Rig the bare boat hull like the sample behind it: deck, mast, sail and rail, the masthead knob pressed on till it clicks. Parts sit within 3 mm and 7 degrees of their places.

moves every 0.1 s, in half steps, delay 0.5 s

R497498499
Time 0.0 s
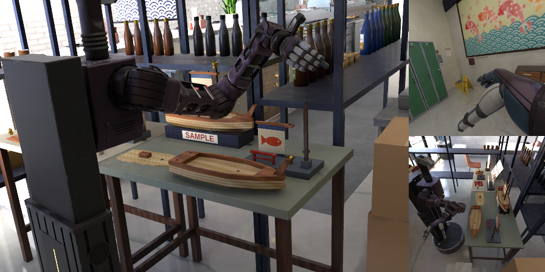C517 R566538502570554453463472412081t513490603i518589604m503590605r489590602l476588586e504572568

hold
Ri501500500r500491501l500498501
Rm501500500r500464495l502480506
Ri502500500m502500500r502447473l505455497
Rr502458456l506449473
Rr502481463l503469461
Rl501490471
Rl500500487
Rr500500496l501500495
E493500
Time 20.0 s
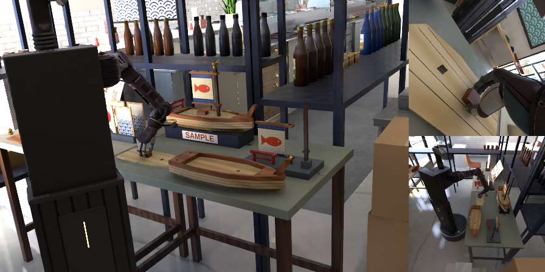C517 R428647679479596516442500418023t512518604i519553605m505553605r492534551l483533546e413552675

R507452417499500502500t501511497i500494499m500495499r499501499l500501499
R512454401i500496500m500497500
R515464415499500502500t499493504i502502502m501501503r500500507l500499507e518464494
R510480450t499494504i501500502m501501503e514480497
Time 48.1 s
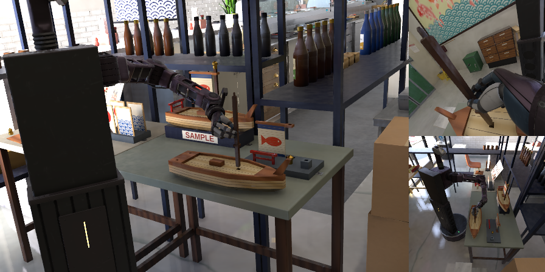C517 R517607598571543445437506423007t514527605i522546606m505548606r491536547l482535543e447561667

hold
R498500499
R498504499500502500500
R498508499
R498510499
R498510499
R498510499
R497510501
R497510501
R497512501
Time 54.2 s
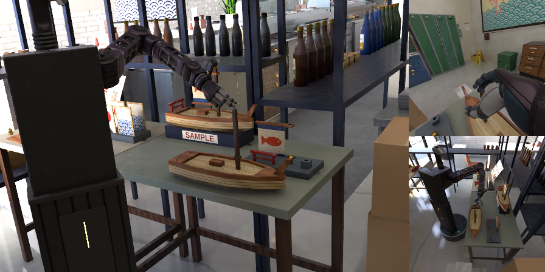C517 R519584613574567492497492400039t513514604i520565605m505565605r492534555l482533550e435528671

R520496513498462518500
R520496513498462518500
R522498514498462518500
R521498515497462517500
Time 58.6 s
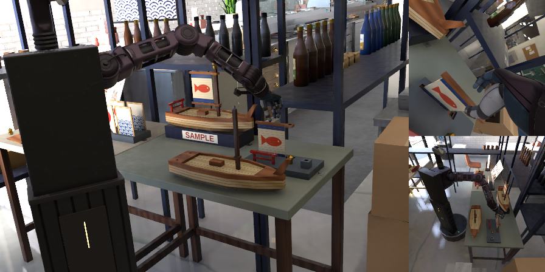C517 R558610645521596484559500580039t513514604i520565605m505565605r492534555l482533550e481530637

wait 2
R498508499t500505500i500495500m500495500
R499520497
R500532496t500505500i500495500m500495500
R502536497500498500500t500504500i500495500m500494500
R502530497t500503500i500495500m500495500
R499522497t500503500i500495500m500494500
Rt500503500i500495500m500494500
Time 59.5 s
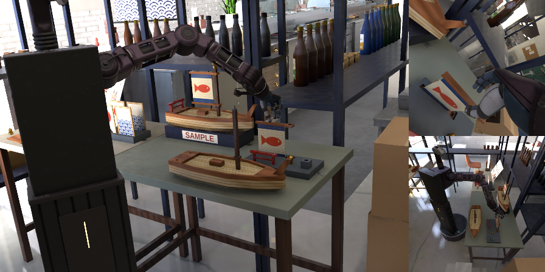C517 R558611645521597484560500580034t513516604i520563605m505563606r492534555l482533550e481530637

Rt500503500i500495500m500494500
R497498501t500504500i500495500m500494500
Rt500504500i500495500m500494500
Rt500504500i500495500m500494500
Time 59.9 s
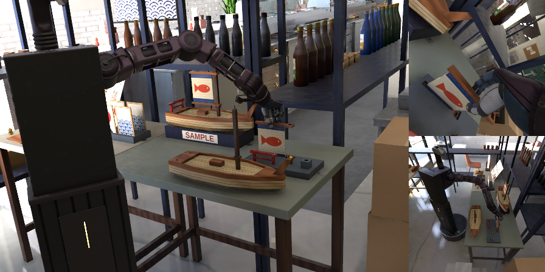C517 R559617645521597485559500581023t513520604i520556605m505556606r492534555l482533550e483535634

Rt500504500i500494500m500494499
Rt500504500i500494500
Rt500504500
Rt500502499i499498499
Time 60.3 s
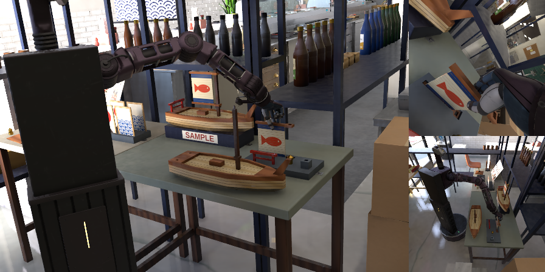C517 R559618645521597485559500581014t513523604i520551605m505549606r492534555l482533550e484536634

Rt500506498i499497498m500496498r500500499l500500499
Rt500508497i499497498m499495497r500500497l500500498
Rl501500498
Rt500508498i499497499l501500498
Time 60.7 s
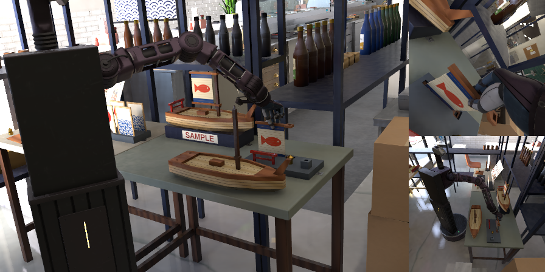C517 R559618645521597485559500581003t513528605i520544606m505543605r492534555l482533550e484536634

R496492500r500500498l501500498
R496478500t501508498r500500498l500500498
R496460500m500495498r500500498l500500498
R494448499
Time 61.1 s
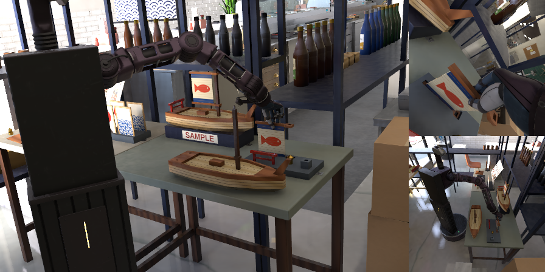C517 R559618645521597485559500581001t513529604i520543605m505542605r492534554l482533549e484536634

R487442494r500500498l500500498
R478438486
R463434477e474444515
R448428465500502500500t500507498r500501499l500501499e464432515
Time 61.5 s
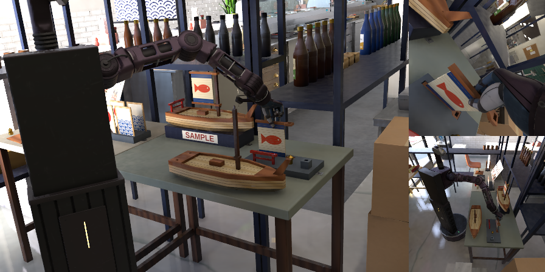C517 R559617644521597485559500581001t513530604i520543605m505542605r492534551l483533547e483535634

R435420457e457426516
R431416452e453428515
R428414453r499501499l500501499
R428416453
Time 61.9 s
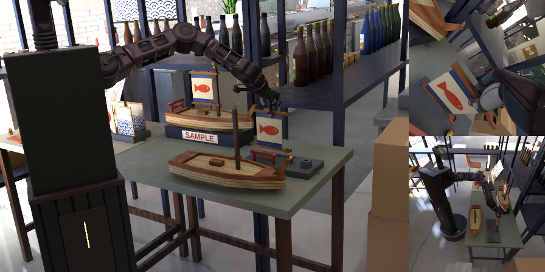C517 R556605643521597485559500581000t513530604i520543605m505542605r492534549l482533545e480528638

R430418454
R431416452
R431414452
R429414451e448446493
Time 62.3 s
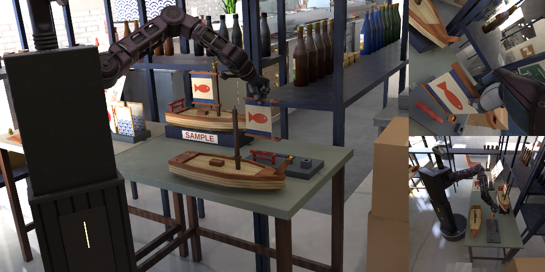C517 R545589635522596485560499580000t513530604i520543605m505542605r492534548l482534544e471514641

R431416452e448448489
R429416451
R431418452
R433420456
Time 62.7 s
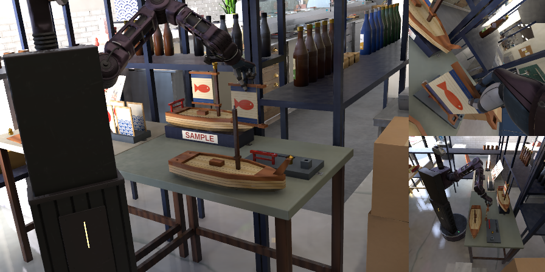C517 R532573625522596485560499580000t513530604i520543605m505542605r491535548l482535543e461502643

R440432460t499508498r500501499e452464479
R448450465e455462470
R462474474e469468471
R477500483e487484483
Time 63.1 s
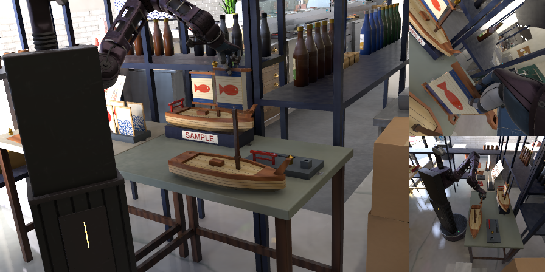C517 R518557616522596485560499580000t513530604i520543605m505542605r491535547l482535543e450492641

R492512495
R497510501499500502500
hold
hold
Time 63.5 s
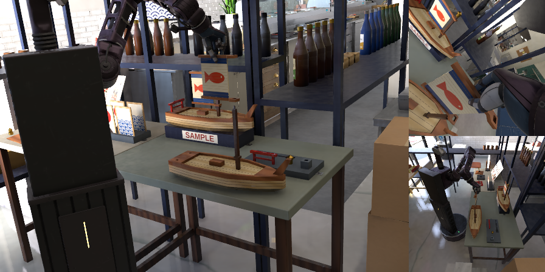C517 R508545609521597485560499580000t513530604i520543605m505542605r491536547l482535543e440484637

hold
hold
hold
hold
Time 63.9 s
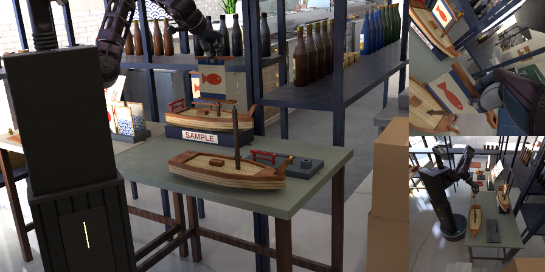C517 R506546607521597485560500580000t513530604i520543605m505542605r491536547l482535543e438482635

hold
hold
R497500501501496498500
R499500502504494498500
R500500500504492498500
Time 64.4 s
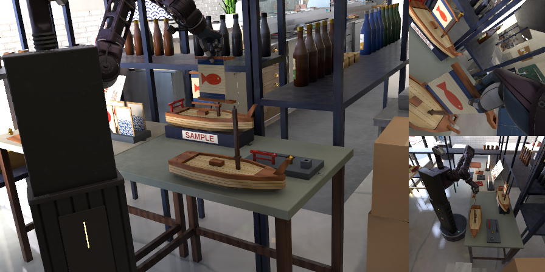C517 R506546607520597484560500580000t513530604i520543605m505542605r491536547l482535543e438482635

R498500499504490498500
R497502501504490498500t499508497i500498499
R497502501504492498500
R499504502504494498500
R497506501503496499500
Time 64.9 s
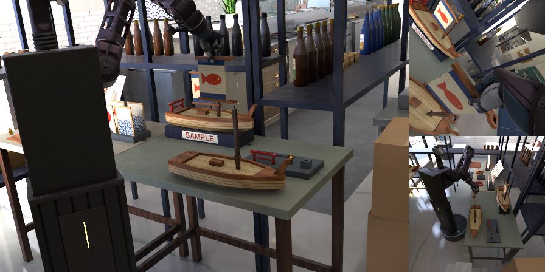C517 R506546608521597486558499581000t513530604i520543605m505542605r491536547l482535543e439482634

R497508501
R497510501
R497512501
R497512501
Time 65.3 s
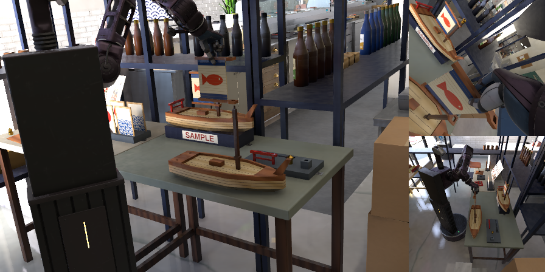C517 R506547608524597490553496585000t513530604i520544605m505542605r491536547l482535543e440480631

R497510501
R497510501
R496512500
R496512500
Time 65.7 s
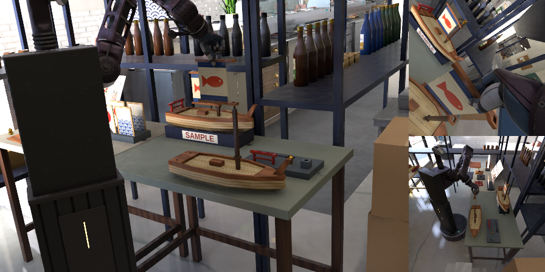C517 R507549608524597491551495586000t513530604i520544605m505542605r491536547l482535543e441480630

R497512501
R497510501
hold
hold
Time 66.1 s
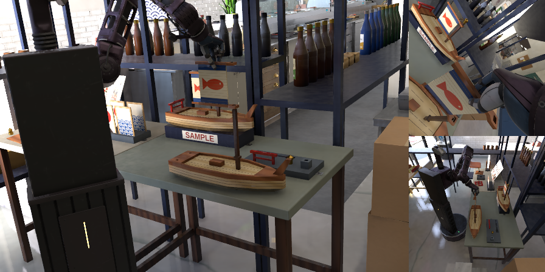C517 R507551608524597491551495586000t513530604i520544605m505542605r491536547l482535543e442481630

hold
R496514502
R494534501
R496556500501498498500e541524509
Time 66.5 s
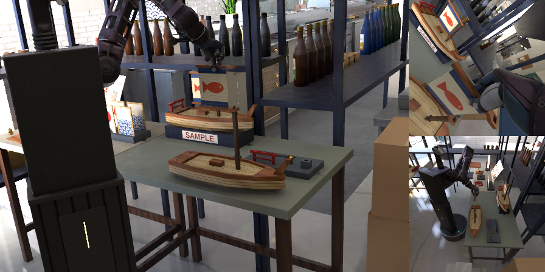C517 R507554608524597491552495586000t513530604i520544605m505542605r491536547l482535543e443481629

R495568497e554534512
R495578497
R494580499
R491574499501498498500e559546508
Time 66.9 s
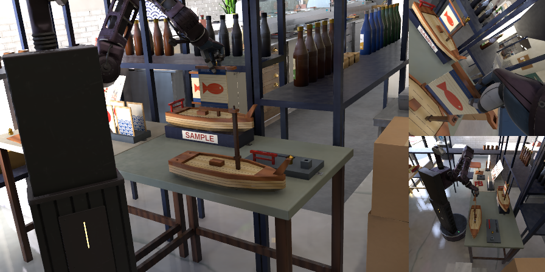C517 R506555608524597491551495586000t513530604i520544605m505542605r491536547l482535543e444481629

R491568499e557552514
R494554499
R497538501
R496518500
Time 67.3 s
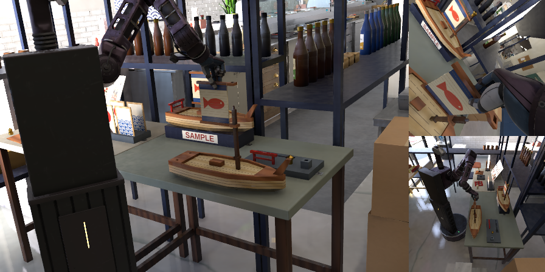C517 R506567607525597492551494586000t513530604i520544605m505542605r491536547l482535543e453486630

R496506500
hold
hold
hold
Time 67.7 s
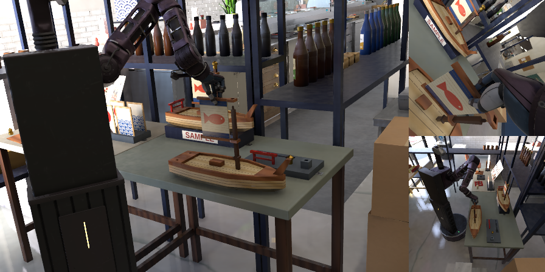C517 R505582607525596492550494586000t513530604i520544605m505542605r491536547l482535543e463495632

hold
hold
R498500499502500501500t500508497i499497499m500495497
R500502496503500502500
R500506496
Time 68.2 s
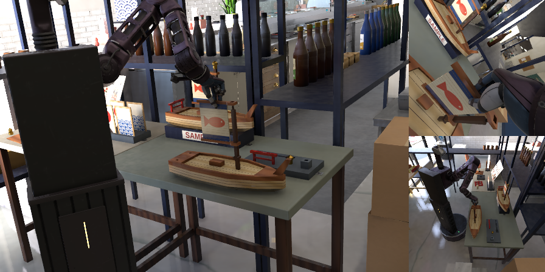C517 R505583607525596492550494586000t513530604i520544605m505542605r491536547l482535543e465496631

R499508497
R497512501
R496512502
R497512501
R497510501
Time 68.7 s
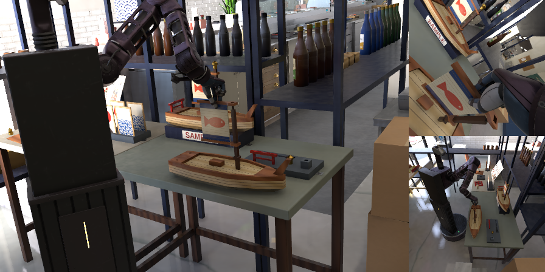C517 R505584607525597493550493586000t513530604i520544605m506542605r491536547l482535543e466497631

R497510501
R496512502
R496512502
R498512503
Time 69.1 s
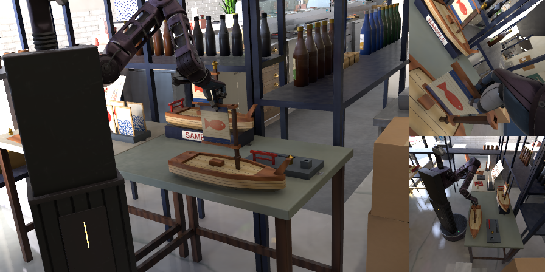C517 R506586607524597494550493586000t513530604i520544605m506542605r491536547l482535543e467498630

R498510503498500499500
R498510503e504514509
R498512503e506516513
R499512506498500499500e506516513
